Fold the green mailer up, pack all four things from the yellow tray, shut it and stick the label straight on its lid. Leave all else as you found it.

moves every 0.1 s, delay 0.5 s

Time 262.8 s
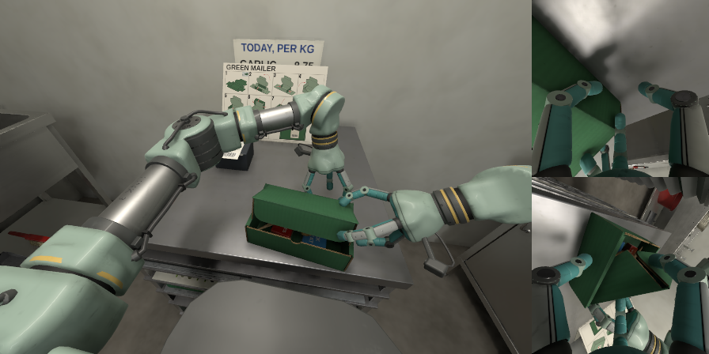C542 R546587310426564521440423524089t500447646i545527647m455526646e638532250 L544598343521596482535510593059t500538646i533481647m467481647e465550332 E511541

R498511495503501499500m500496501e501508501
R497511495502501499500i492496500m501495501e502509501
R498508495501500499500i493497500m502493501
Rm503492501 L499499498i499496500
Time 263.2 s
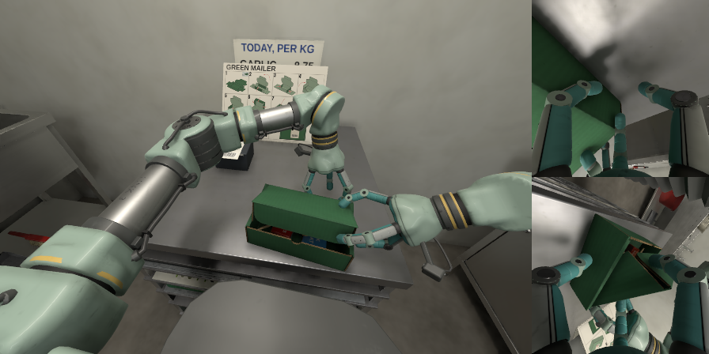C542 R546589309427564523440423521090t500447646i545527647m454528646e638533249 L544598343521596482535510593060t500538646i533481647m467481647e465550332 E511541

R498503498i494499499m505490501 Li499496501
Rm506489501
Ri494500499m507487501 Li499497501
Rm508486501
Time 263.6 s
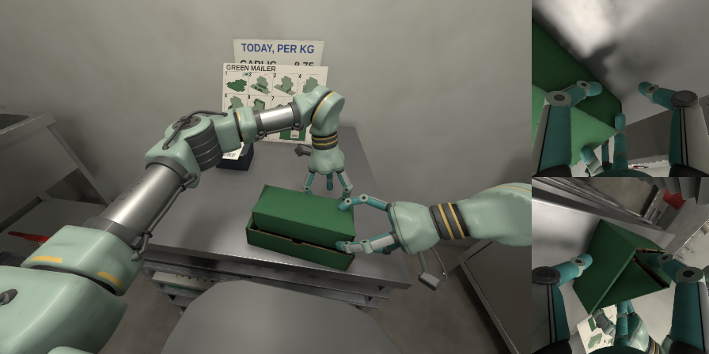C542 R546593308428563527439423517092t500447646i544525647m451532646e639534248 L544598343521596482535510593060t500538646i533480646m467481647e465550332 E511541

Ri494500499m509485501
Ri494501499
R497501496497499498500m510484500
R497500493498499495500m511483500 Li499498500
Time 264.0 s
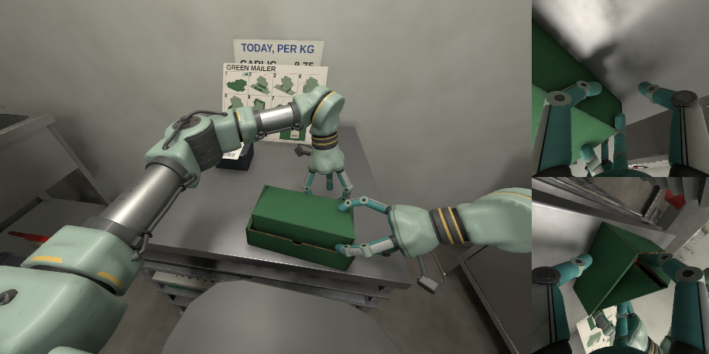C542 R546593308428563528439423516093t500447646i545525647m450532646e639535248 L544598343521596482535510593060t500538646i533480646m467481647e465550332 E511541

R497498490498498492500i494501499m511482500e496491506
R497498488498498491500m513483499e495490506
R497499489495499494500i494502499m515484499e497496506
R497500491492499497500i495502500m517485499 Li500501500
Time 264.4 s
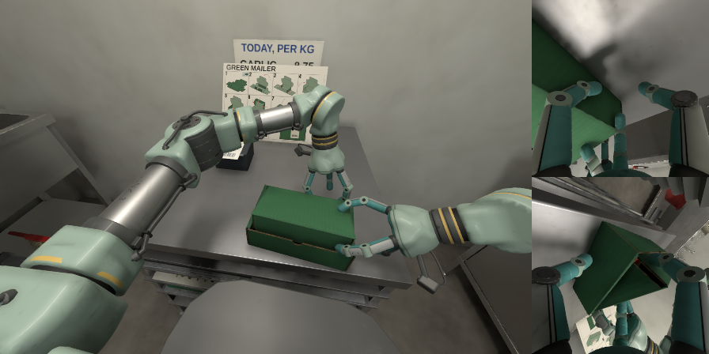C542 R546593308428563528438423516093t500447646i546525647m450531646e640535248 L544598343521596482535510593060t500538646i533480647m467481647e465550332 E511541

R497502493489500500500m518486499 Li501502500
R497503494487500502500m519486499
R497506494487500503500m520486499
R497509493487500503500i495501500m521486498 Li500501500
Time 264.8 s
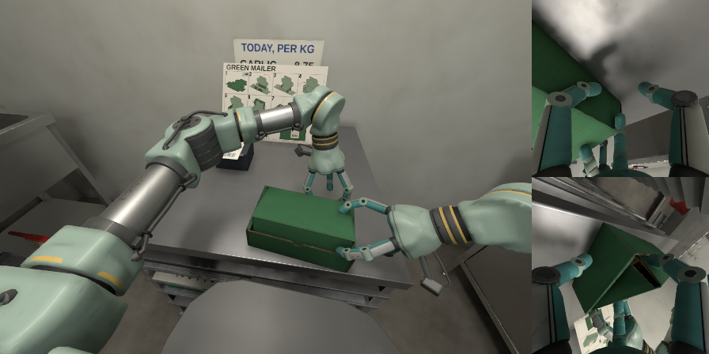C542 R546592306432568527433427514093t500447646i545525646m448526646e639532248 L544598343521596482534510593060t500538646i532479647m467481647e465550331 E511541

R497509494489499502500i495501500m522486498
R497508494491499501500m523486498
Ri502499500
Ri504499500m511490499
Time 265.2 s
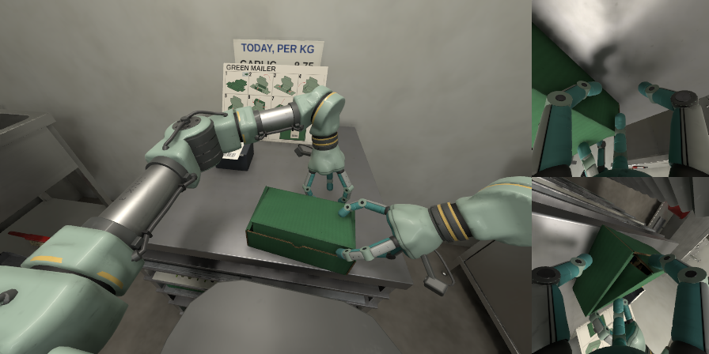C542 R545592304432570522433429520093t500447646i545527646m448526646e638532249 L544598343521596482534510593060t500538646i533480647m467481647e465550331 E511541

Ri504499500m508490499
Ri503500500m506490500
Rm505490500
Rm503490500
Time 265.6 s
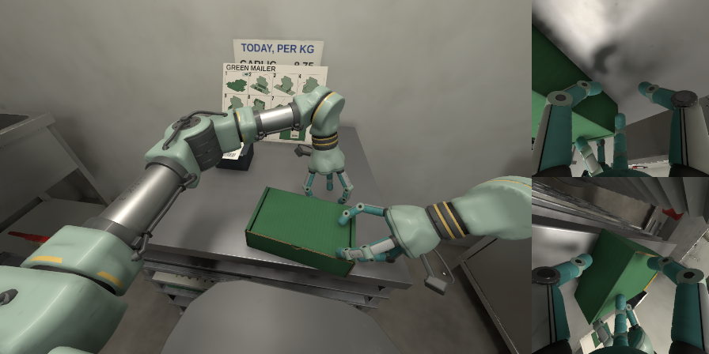C542 R545594304430570516435429525083t500447646i541528646m461524646e638534250 L544598343521596482534510593060t500538646i533481647m467481647e465550332 E511541

Rm502491500 L499495500t500495500i495503500m504503500
R497503498m501491501 L499480502t500488500i489506500m510506500
R498503499m499491501 L498464504500499500500t500488500i489506500m510506500
Rm498492501 L492453505498495500500t500495500i496502500m504502500
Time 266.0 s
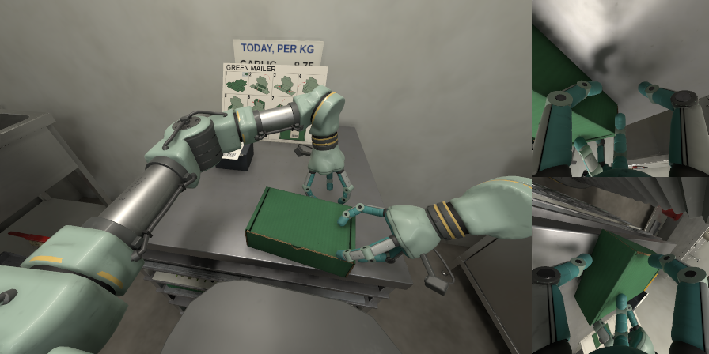C542 R545594304430570516435429526085t500447646i545526646m462525646e638534251 L544598343521596482534510593060t500538646i533481647m467481647e465550332 E511541

R497503499m496492501 L481452504494488499500t500491497i487508495m512507495
Rm495492501 L465458501489478499500t500497500i497502500m504502500
R498503501m493493501 L451466498485470499500t500491497i489507495m511506496
R500503506497497499500m492493500 L441472496482464499500t500482492i478513487m522512488e438511505
R502503513497495499500m490493500 L436476494480461499500t500496499i495503498m505503498
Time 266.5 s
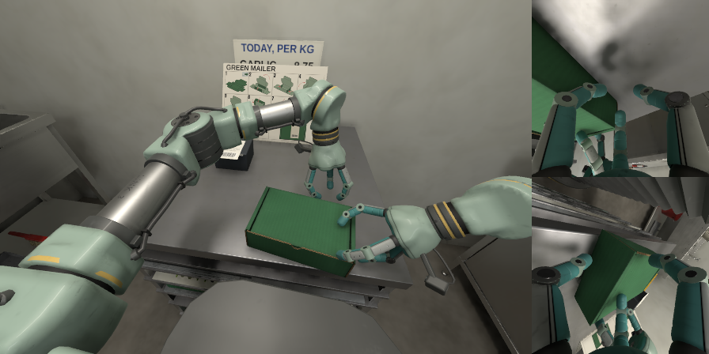C542 R545594304430569516435429526085t500447646i546527646m462525646e638534251 L544593344521596482534510594041t500528647i525485647m475485647e465547331 E511541

R505503518497494499500m488494500 L434480491480460499500t500508504i510494505m491495505
R507503521497493499500m486494501 L434483489480460499500m487492507
R508502521498493500500m486494501 L434487487480461499500t500507503
R507502519498493500500m486493501 L433488485479461499500
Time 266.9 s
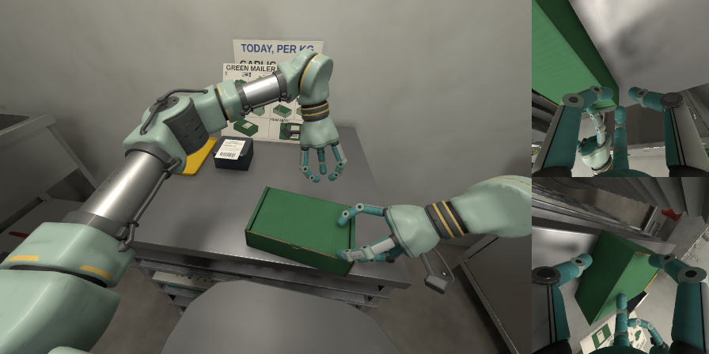C542 R545594304430569515435429526085t500447646i546527646m461525647e638534251 L535580345526594478515519597025t500521645i517490645m482490645e456541333 E511541

R504502514m487492500 L433489485479461499500
R502500507m488491499 L433489485479460499500
R504491501 L433489484479460500500
R507482498m491490499 L438490485481463500500
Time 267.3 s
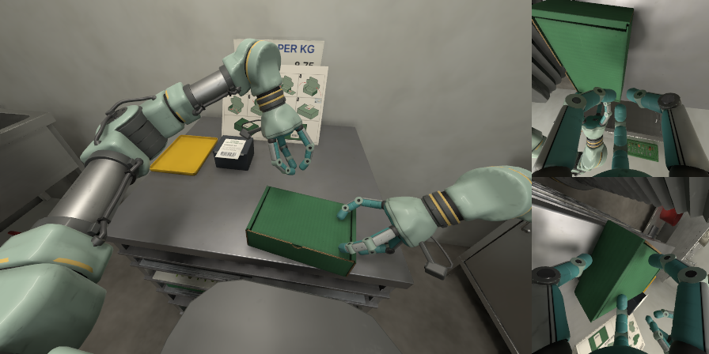C542 R547593308429570511433429522087t500447646i546527646m460526646e638536254 L516572342539588473474539588023t500521646i516491645m483491645e433546332 E511541

R513473495m495492500 L457493489487474500500
R517468493m503500500 L477495493
R522467491m507504500 L492497496497495500500
R526468490m508506500
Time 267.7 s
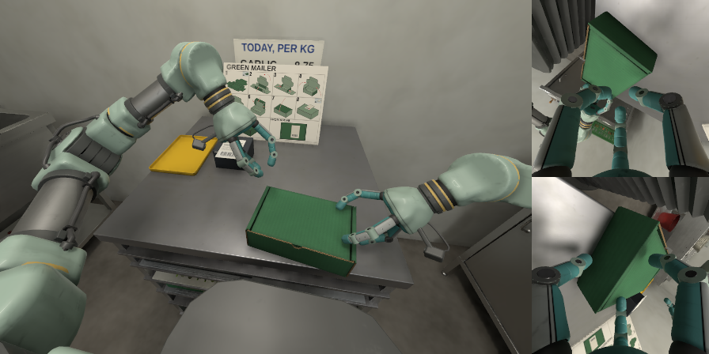C542 R549593313428570506432429518091t500447646i546527646m453528647e636537258 L495569338552581474442557559030t500523647i520488646m480489646e410555325 E511541

R528468489m506505500e506491477
R526470489
R518479492
R509488495
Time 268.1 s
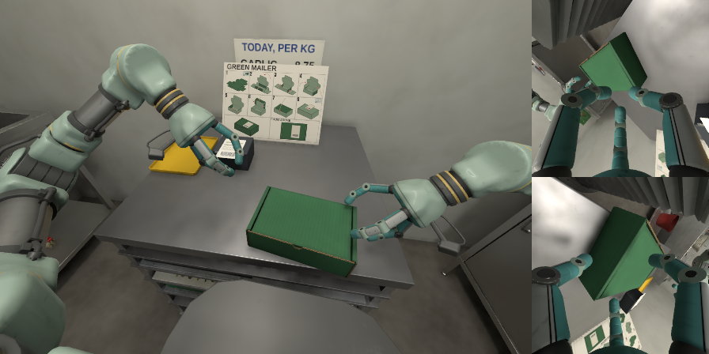C542 R553587312429570505432429519093t500447646i546527646m445519646e638534254 L480566334561577479428564527030t500523647i520488646m480489646e394558315 E511541

hold
hold
hold
hold
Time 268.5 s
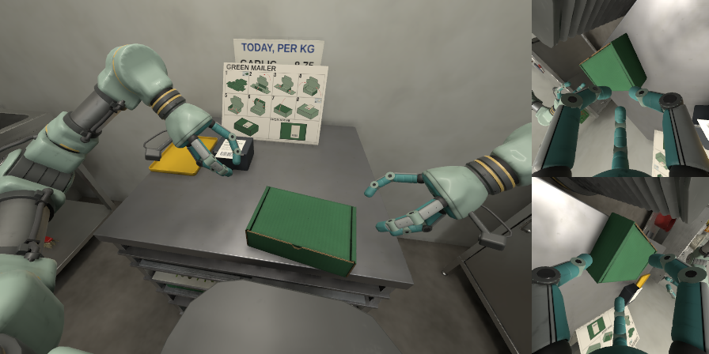C542 R561577309429570505432429519090t500447646i546527646m453526646e640532246 L479566334561577479428564525030t500523647i520488646m480489646e393558314 E511541

hold
hold
L500499499
hold
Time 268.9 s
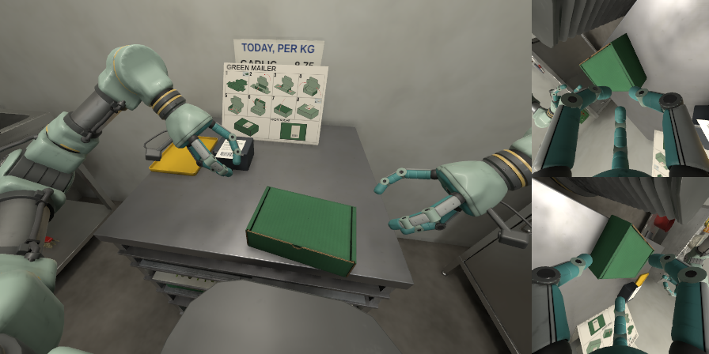C542 R564574308429570505432429519090t500447646i546527646m453526646e640532244 L479566334561577479428564525030t500523647i520488646m480489646e393558315 E511541

hold
B499500501
L500499498 B492497505
L500499498 B479491512
B466485520
B455481526
B448478530
B446477531
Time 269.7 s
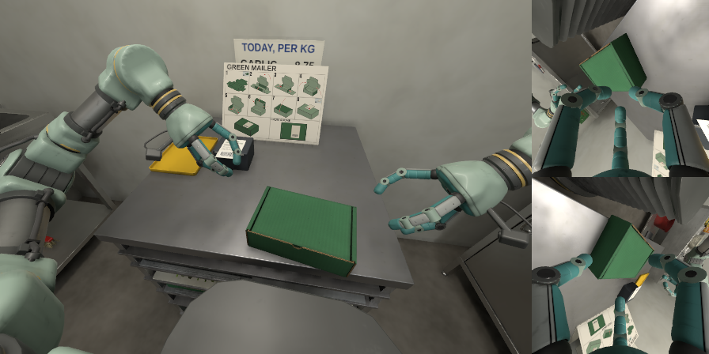C542 R563574308429570505432429519090t500447646i546527646m453526646e640532244 L479566334561577479428564525030t500523647i520488646m480489646e393558315 E511541

B448478531
B453480528
B462484523
B473489516
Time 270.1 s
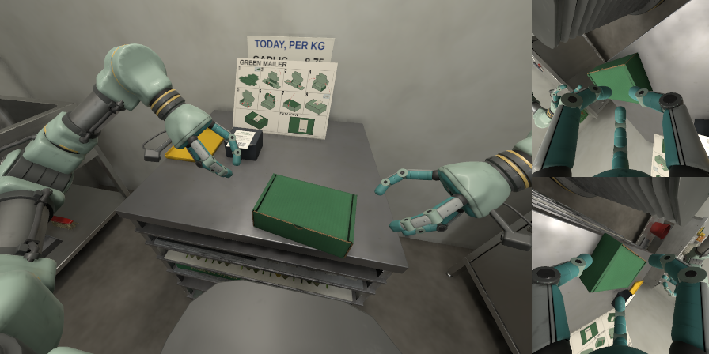C542 R563574307429570505432429519090t500447646i546527646m453526646e640532244 L479566333561577479428564525030t500523647i520488646m480489646e393558318 E511541

B487494508
hold
hold
hold
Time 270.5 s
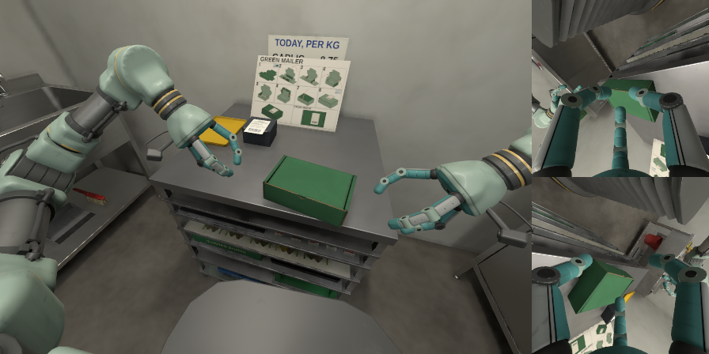C542 R564574309429570505432429519090t500447646i546527646m453526646e640532246 L479566335561577479428564525030t500523647i520488646m480489646e394559319 E511541

hold
hold
hold
hold
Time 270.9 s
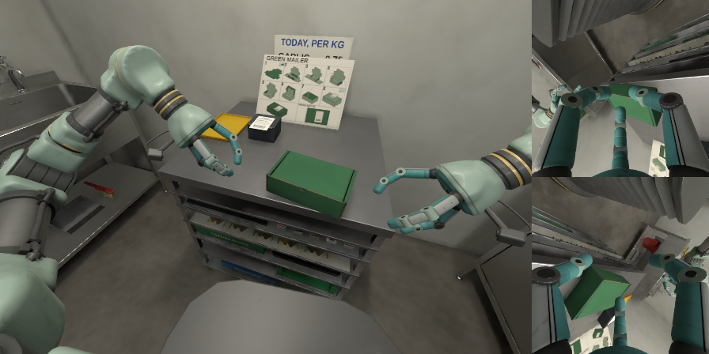C542 R564575309429570505432429519090t500447646i546527646m453526646e640532245 L479566335561577479428564525030t500523647i520488646m480489646e393559316 E511541

hold
hold
hold
hold
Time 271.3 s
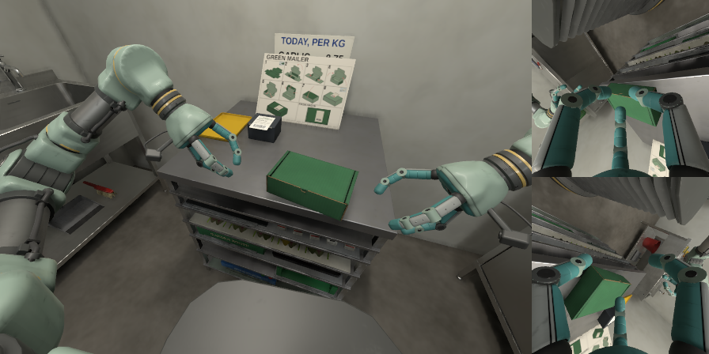C542 R563574308429570505432429519090t500447646i546527646m453526646e640532244 L479566334561577479428564525030t500523647i520488646m480489646e393558315 E511541

R480507507504504495500
R461515515507508490500
R444521522510511486500
R440521524511511486500
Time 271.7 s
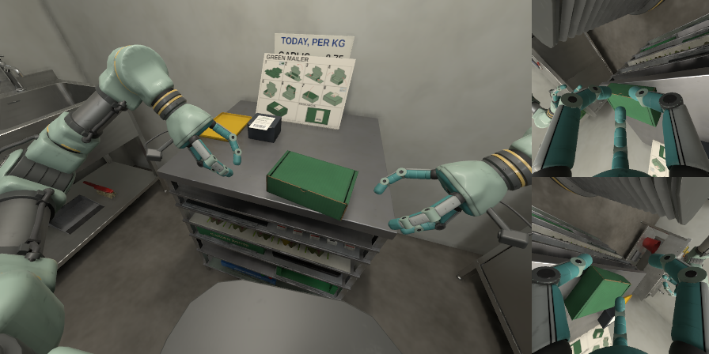C542 R563574308429570505432429519090t500447646i546527646m453526646e640532244 L479566334561577479428564525030t500523647i520488646m480489646e393558314 E511541

R448517519510510489500
R459512514508507492500e468469538
R469510510506506494500e470473531
R473509508505505494500e473485531
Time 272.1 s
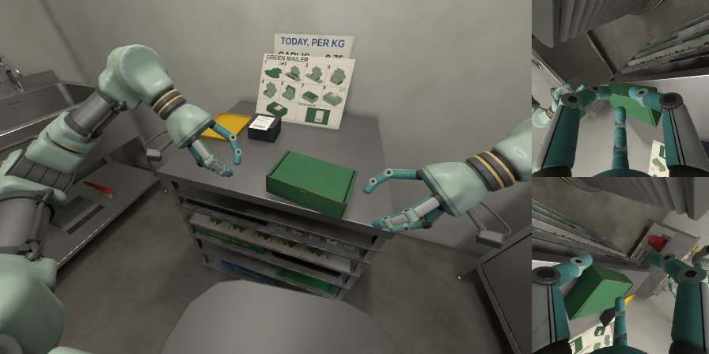C542 R557578312434574511428433520090t500447646i546527646m453526646e639530247 L479566334561577479428564525030t500523647i520488646m480489646e393558315 E511541

R475510508504504494500e485518534
R477509509504504495500e497554536
R482508511504504496500e501571534
R487506513504505497500e498565529
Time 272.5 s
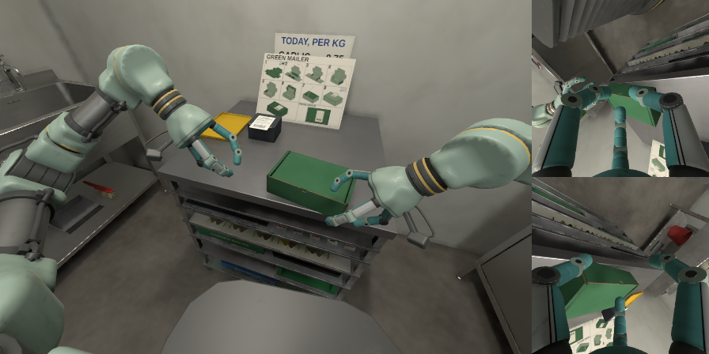C542 R542584318446580525422441521090t500447646i546527646m453526646e629519261 L479566334561577479428564525030t500523647i520488646m480489646e393558314 E511541

R488505513504505497500e492552526
R488505512504504497500e486540524
R487506513503503497500e486535522
R491507521502502498500e486532519
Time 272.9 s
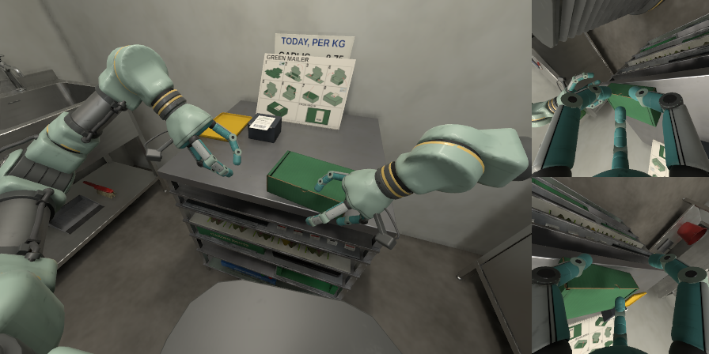C542 R534587322452583530419445522090t500447646i546527646m453526646e624521272 L479566334561577479428564525030t500523647i520488646m480489646e393558315 E511541

R497508528e488523514
R502506528501499500500e493516508
R505503523501497500500e496508504
R507499517501496500500
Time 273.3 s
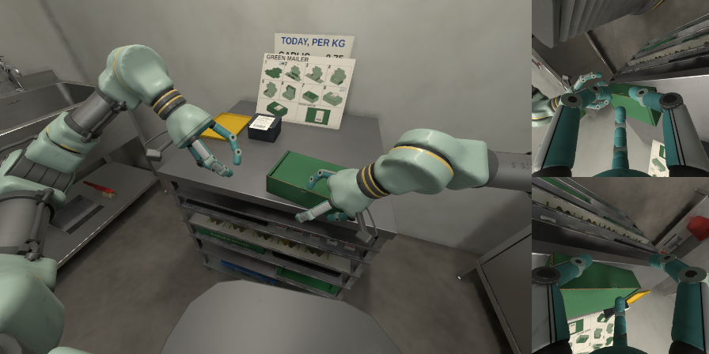C542 R530590326457583536418447524090t500447646i546527646m453526646e622539281 L479566334561577479428564525030t500523647i520488646m480489646e393558314 E511541

R507499515501496500500
R507499514500495500500
R507499515500495500500
R507499515500495500500
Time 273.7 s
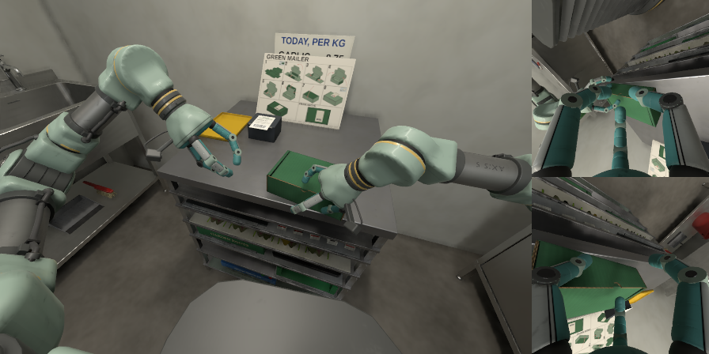C542 R528592334458583537418448523090t500447646i546527646m453526646e618547286 L479566334561577479428564525030t500523647i520488646m480489646e393558314 E511541

R507499515500495500500
R507499514501495500500
R507497512500495501500
R504491502499497502500
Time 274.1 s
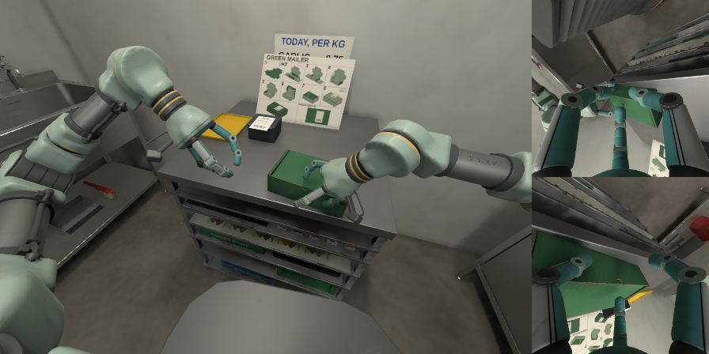C542 R530593340457583535417448519090t500447646i546527646m453526646e618549286 L479567334561577479428564525030t500523647i520488646m480489646e393559314 E511541

R502483492497500504500
R505472486495502507500
R509463485494503508500
R515456488493503509500
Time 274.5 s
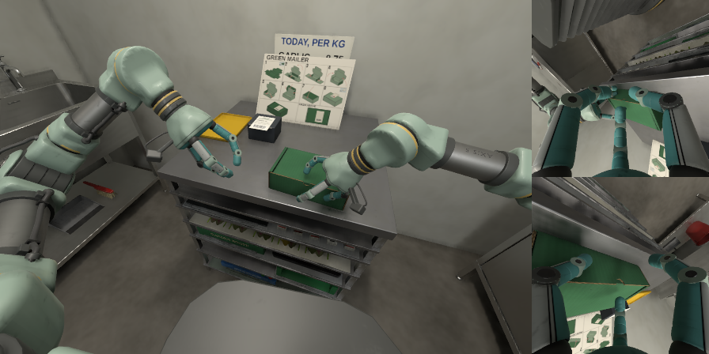C542 R533593344455583533416448515090t500447646i546527646m453526646e617549286 L479567334561577479428564525030t500523647i520488646m480489646e393559314 E511541

R518453491493503510500
R520452493493503510500
R519454494493503509500
R514466495495502507500
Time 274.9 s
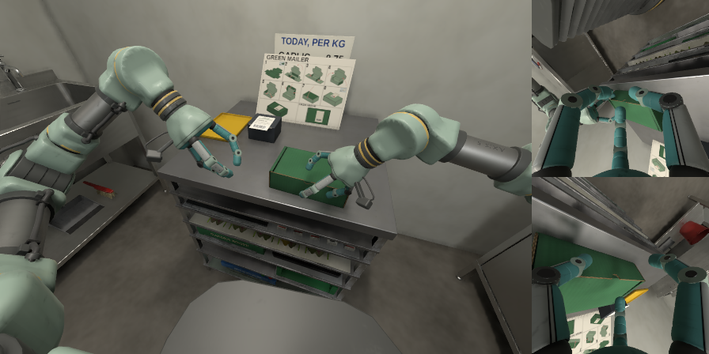C542 R534587343451582529418445516090t500447646i546527646m453526646e619548285 L479567334561577479428564525030t500523647i520488646m480489646e393559314 E511541

R508480496497501504500
hold
hold
R500498499
